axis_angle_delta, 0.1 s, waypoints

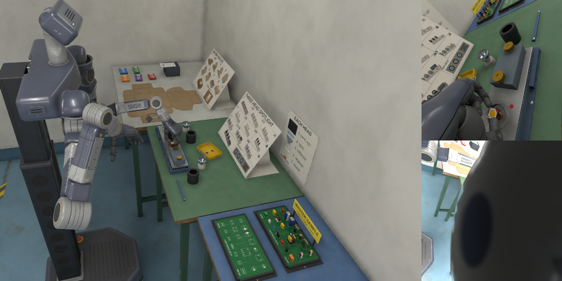R 211 -231 367, 0 0 -100, 68 73 1, 96, tips 15 -12 123, 21 106 124, 4 106 125, -13 107 122, -28 104 102. L 490 191 51, 0 0 -100, -69 72 0, 11, tips 18 -29 107, 18 -64 108, 7 -45 63, -10 -43 56, -22 -42 51. Base. Camera 163 -1233 1106, 29 77 -57, 95 -31 7

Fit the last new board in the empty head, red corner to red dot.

right position: 0.0 -0.1 0.1; rotation: 0.38 -0.29 -0.88 0.4; thumb: 0.0 0.0 0.0; index: 0.0 0.0 0.0; ring: 0.0 0.0 0.0
left position: 0.0 0.0 -0.2; rotation: 0.14 0.00 0.99 0.1; gripper: 0.0; thumb: 0.0 -0.5 -0.3; index: 0.1 0.7 -0.4; middle: 0.0 0.0 0.0; ring: 0.0 0.0 0.0; little: 0.0 0.1 0.1
base: 0.0 0.0 0.0
